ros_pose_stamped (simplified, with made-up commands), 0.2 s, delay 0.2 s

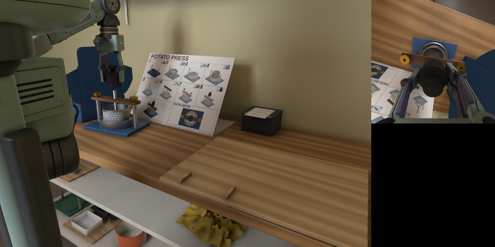R 709 229 199, 0 0 -100, -15 99 0, 54. Base. Camera -60 -438 356, 85 41 -33, 43 -90 0
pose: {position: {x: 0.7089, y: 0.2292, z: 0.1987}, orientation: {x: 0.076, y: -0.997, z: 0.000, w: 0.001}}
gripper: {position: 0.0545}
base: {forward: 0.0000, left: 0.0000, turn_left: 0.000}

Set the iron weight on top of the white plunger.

pose: {position: {x: 0.7080, y: 0.2287, z: 0.1947}, orientation: {x: 0.076, y: -0.997, z: 0.000, w: 0.000}}
gripper: {position: 0.0440}
base: {forward: -0.0002, left: -0.0001, turn_left: 0.000}
